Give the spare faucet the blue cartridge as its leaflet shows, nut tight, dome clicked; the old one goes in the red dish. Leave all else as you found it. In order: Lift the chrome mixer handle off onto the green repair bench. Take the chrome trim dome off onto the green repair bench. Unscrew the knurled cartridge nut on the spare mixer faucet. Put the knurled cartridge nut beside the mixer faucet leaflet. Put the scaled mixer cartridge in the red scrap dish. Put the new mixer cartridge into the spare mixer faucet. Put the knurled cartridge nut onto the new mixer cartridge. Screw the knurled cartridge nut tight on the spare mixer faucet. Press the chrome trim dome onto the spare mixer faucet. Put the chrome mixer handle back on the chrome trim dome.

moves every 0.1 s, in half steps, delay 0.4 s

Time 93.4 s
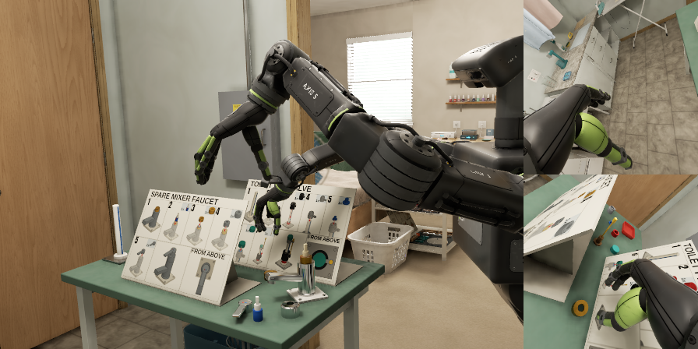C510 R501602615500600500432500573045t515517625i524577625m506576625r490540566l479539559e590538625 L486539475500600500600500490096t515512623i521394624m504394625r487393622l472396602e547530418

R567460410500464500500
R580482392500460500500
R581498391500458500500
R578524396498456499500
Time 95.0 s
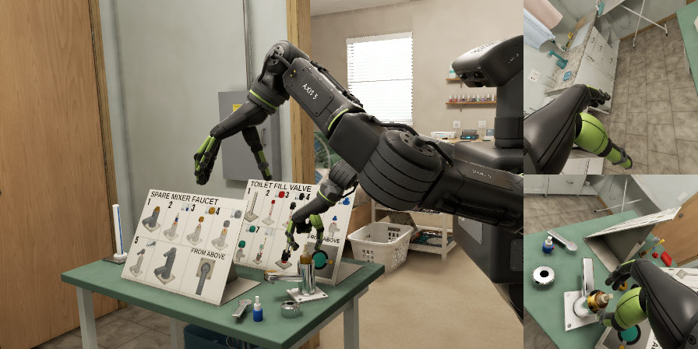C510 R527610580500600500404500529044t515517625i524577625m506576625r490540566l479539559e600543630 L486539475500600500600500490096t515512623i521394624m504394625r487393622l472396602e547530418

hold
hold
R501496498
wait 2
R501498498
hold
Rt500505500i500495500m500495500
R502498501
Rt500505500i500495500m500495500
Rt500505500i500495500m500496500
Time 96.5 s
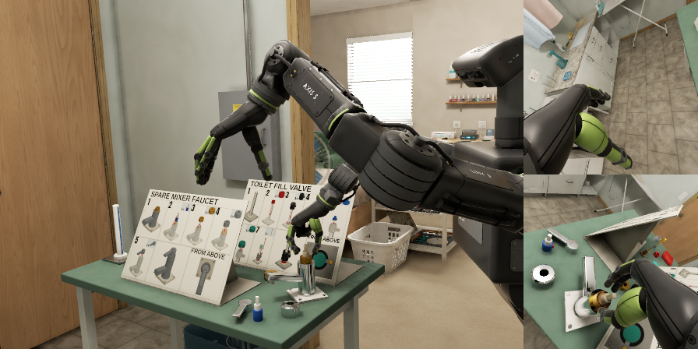C510 R526610581500600500404500529034t515522625i524571625m506571625r490540566l479539559e600543630 L486539475500600500600500490096t515512623i521394624m504394625r487393622l472396602e547530418

Rt500504500i500495500
Rt500505500i500495500m500495500r500499500
Rt500503500i500495500m500496500
Rt500504500i500495500m500496500
Rt500504500i500495500m500495500
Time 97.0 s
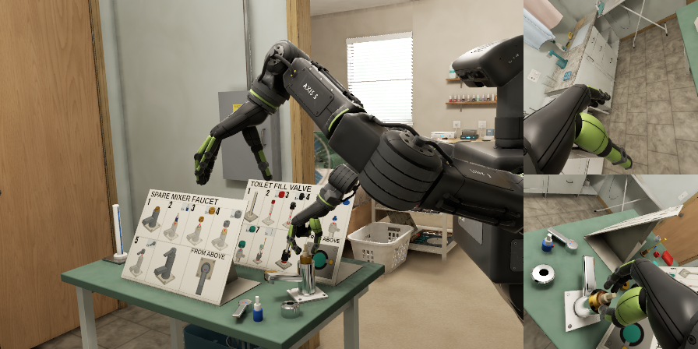C510 R526610581500600500404500529023t515528624i524566625m506566625r490541566l479539560e600543630 L486539475500600500600500490096t515512623i521394624m504394625r487393622l472396602e547530418

Rt500504500i500495500m500495500
Rt499500500i500499500m501500500
Rt500505499i499498499m500499499r500500499l500500499
Rt501510497i499496498m500497498r500500497l501500497
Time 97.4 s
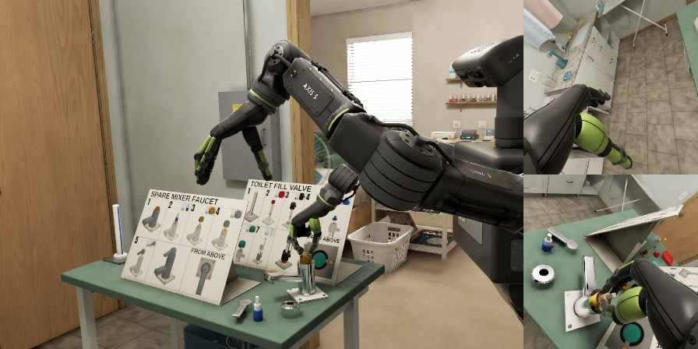C510 R526610581500600500404500529014t515532624i524560625m506561625r490540566l479539560e600543630 L486539475500600500600500490096t515512623i521394624m504394625r487393622l472396602e547530418

Rt501512496i499495498m500495498
Rr500500497l501501497
R501478498t501511497i499493498m500494498r500500497l501500497
R501444498r500500497l500500498
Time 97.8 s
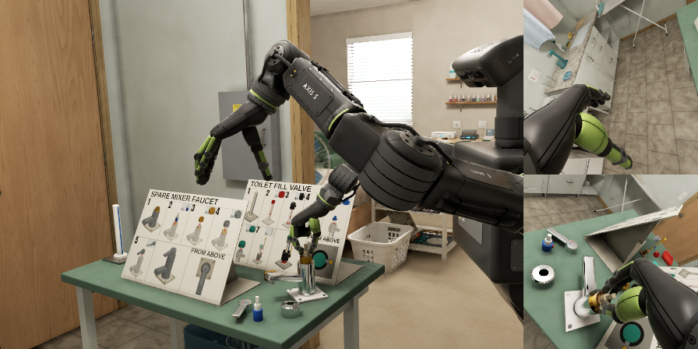C510 R526610581500600500404500529011t515533625i524558626m506560625r490540566l478539560e600543630 L486539475500600500600500490096t515512623i521394624m504394625r487393622l472396602e547530418

R501414498m499493497r500500497l500500498e513468499
R502402497e512460496
R502398497i498495498r500501497l500501498
R501398498
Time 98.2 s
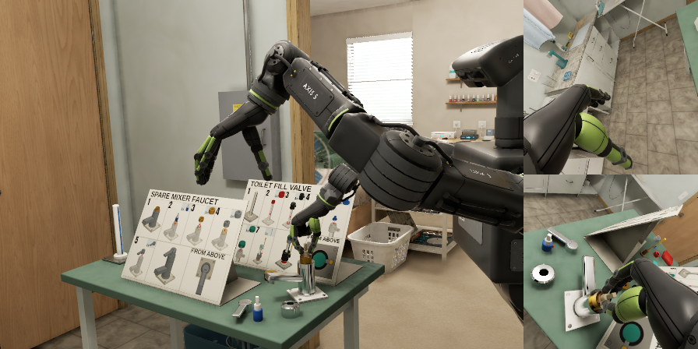C510 R526609581500600500404500529009t515535624i524558625m507559625r490540562l479540556e600543630 L486539475500600500600500490096t515512623i521394624m504394625r487393622l472396602e547530418

R501398498
R501398498m500495498r499501499l500501498
R501402498
R501408498e499464487
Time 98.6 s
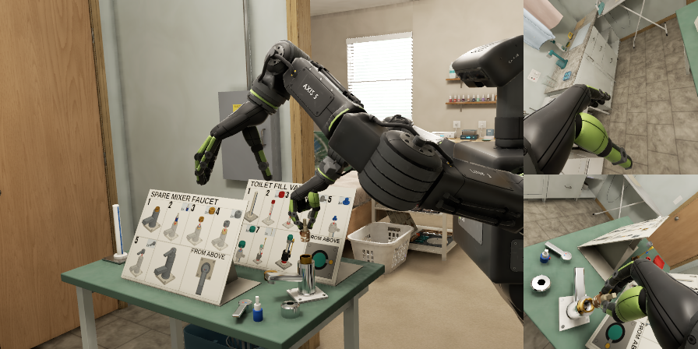C510 R526589581500600500404500529009t515534624i524557625m506558625r490540559l479540554e604536630 L487539475500600500600500490096t515512623i521394624m504394625r487393622l472396602e547530418

R501432498r500501499e498470489
R502466497
hold
R503498500
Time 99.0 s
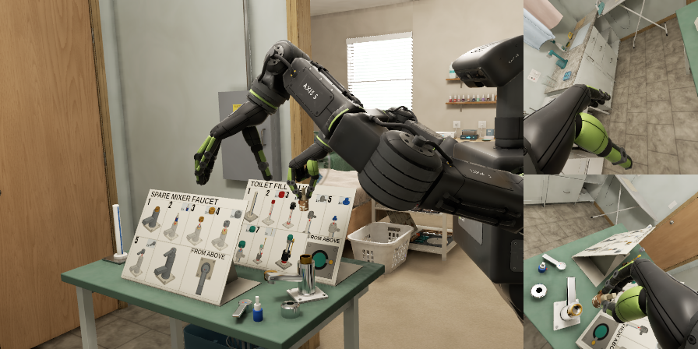C510 R526566581500600500404500529009t515535624i524558625m506559625r490541557l478541551e605527628 L486539475500600500600500490096t515512623i521394624m504394625r487393622l472396602e547530418

hold
B499499501
B498497503
B496493506
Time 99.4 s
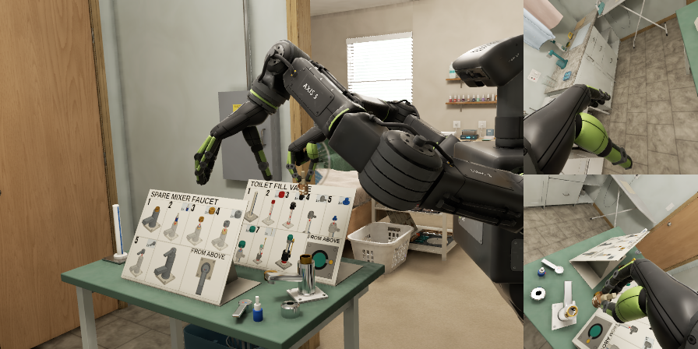C510 R526559580500600500404500529009t515535624i524558625m506559625r490542556l478541551e604526627 L486539475500600500600500490096t515512623i521394624m504394625r487393622l472396602e547530418

B494488509
B491484512
B489480515
B487476518
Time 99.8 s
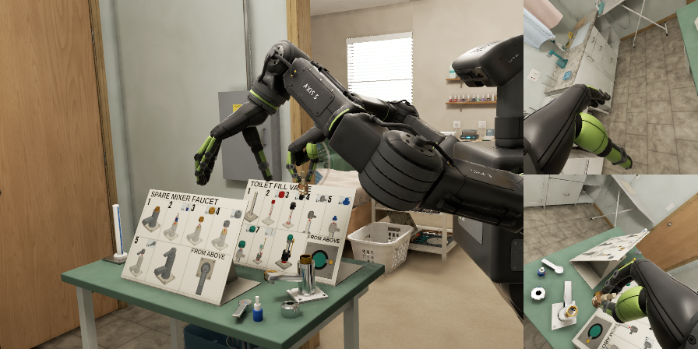C510 R526559580500600500404500529009t515535624i524558625m506559625r490542556l478541551e604526627 L487539475501600500600499491096t515512623i521394624m504394625r487393622l472396602e548530418

B486473521
B484469524
B482465527
B480462530
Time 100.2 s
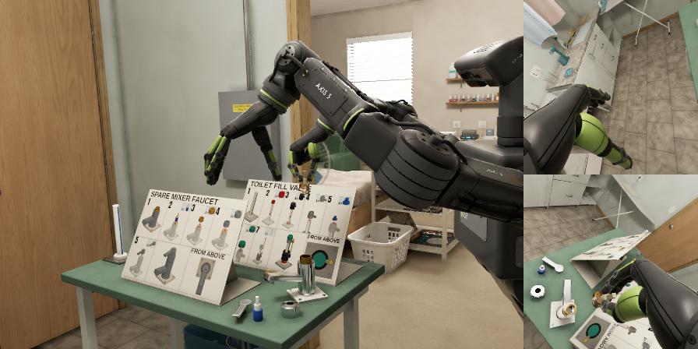C510 R528559583500600500403500526009t515535624i524558625m506559625r490542556l478541551e604526633 L492539475501600500600499494096t515512623i521394624m504394625r487393622l472396602e555530421

B478459532
B476455535
R503498502 B475452537
B474449539
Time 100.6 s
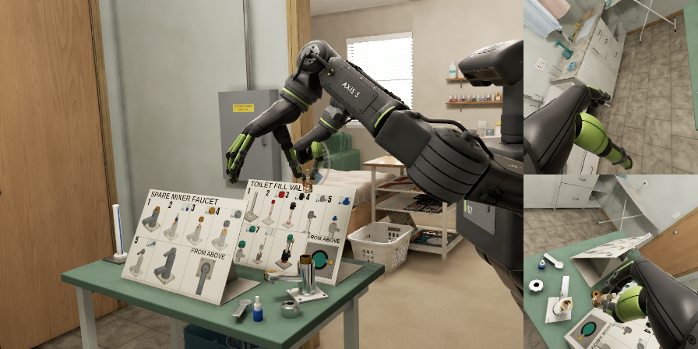C510 R531559588500600500402500518009t515535624i524558625m506559625r490542556l478541551e603526646 L504539478501600500600499502096t515512623i521394624m504394625r487393622l472396602e573530431

B473448540
B472445543
B471441545
B469439547
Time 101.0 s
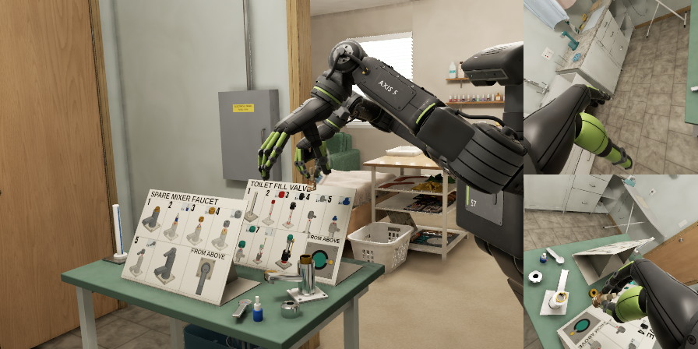C510 R534559594500600500400500508009t515535624i524558625m506559625r490542556l478541551e600526657 L517539483500600501599500512096t515512623i521394624m504394625r487393622l472396602e588530440

B468438547
B468436549
B468436550
B467434551
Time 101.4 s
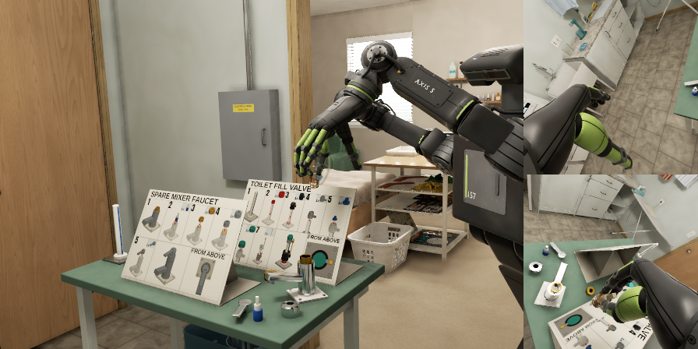C510 R537559605500600500400500494009t515535624i524558625m506559625r490542556l478541551e593526679 L536540492500600501597499526096t515512623i521394624m504394625r487393622l472396602e616530463

B467434551
B466432552
B466432552
B465431553
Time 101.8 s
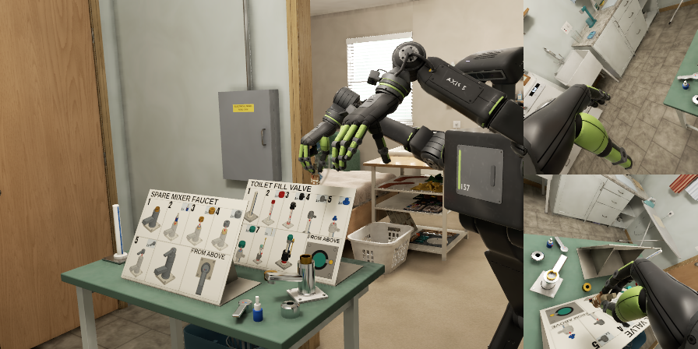C510 R538559617500600500402500479009t515535624i524558625m506559625r490542556l478541551e583526698 L555539505500600500592500540096t515512623i521394624m504394625r487393622l472396602e638530488

B466433552
B466432552
B467432552
B467434551
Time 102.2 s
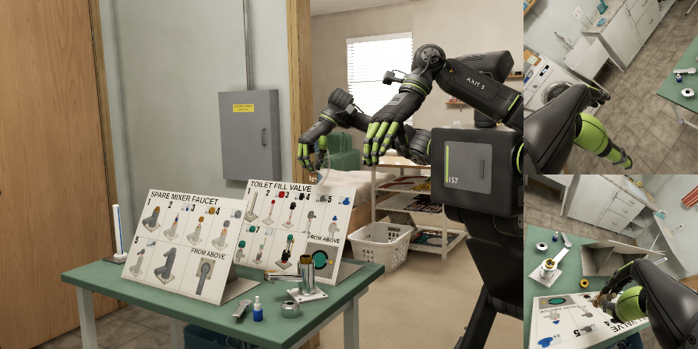C510 R538559629500600500407500464009t515535624i524558625m506559625r490542556l478541551e569526716 L572539521500600501584500554096t515512623i521394624m504394625r487393622l472396602e657530517

B468435550
B468436549
B469439547
B469440546
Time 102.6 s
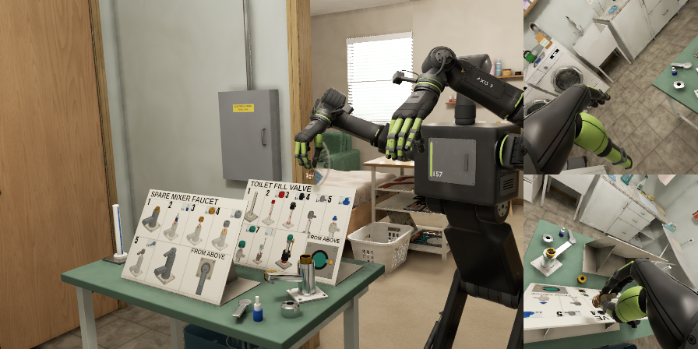C510 R537559639500600500412500452009t515535624i524558625m506559625r490542556l478541551e557526728 L585539537500600501576500565096t515512623i521394624m504394625r487393622l472396602e668530541

B470441546
B471444544
B472446542
B474449539
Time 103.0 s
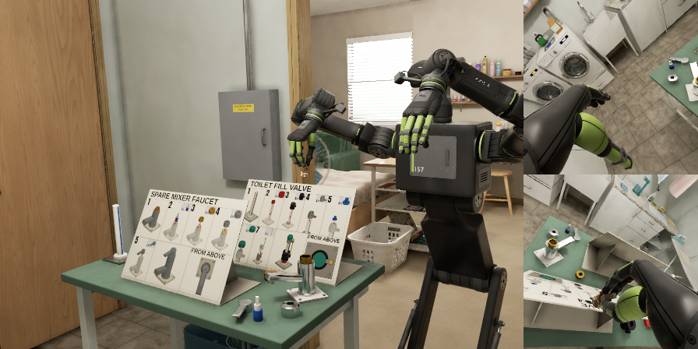C510 R532559651500600500422500438009t515535624i524558625m506559625r490542556l478541551e536526743 L597539558500600500565500576096t515512623i521394624m504394625r487393622l472396602e679530580

B475452537
B477455535
B478458533
B480461530
